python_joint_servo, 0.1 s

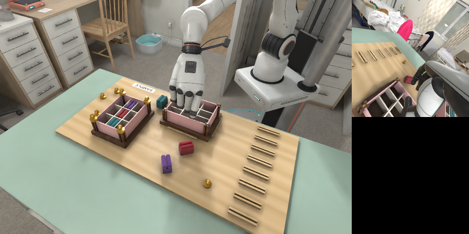R joints -12 13 103 28 54 -89, 598 236 116, 0 2 -100, 47 88 2, 24, tips 23 35 155, 24 98 156, 8 62 106, -14 57 94, -30 55 85. Torso joints 393. Camera 853 740 632, -25 -67 -70, -94 35 1
arm.servo_j([-0.204, 0.227, 1.796, 0.481, 0.941, -1.562])
arm.gripper.move(0.024)
arm.move_thumb(0.023, 0.035, 0.155)
arm.move_index(0.024, 0.098, 0.156)
arm.move_middle(0.008, 0.062, 0.106)
arm.move_ring(-0.014, 0.057, 0.094)
arm.move_little(-0.030, 0.055, 0.085)
torso.move(0.393)

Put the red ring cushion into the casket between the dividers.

arm.servo_j([-0.223, 0.291, 1.718, 0.473, 0.986, -1.619])
arm.gripper.move(0.022)
arm.move_thumb(0.024, 0.035, 0.155)
arm.move_index(0.024, 0.095, 0.157)
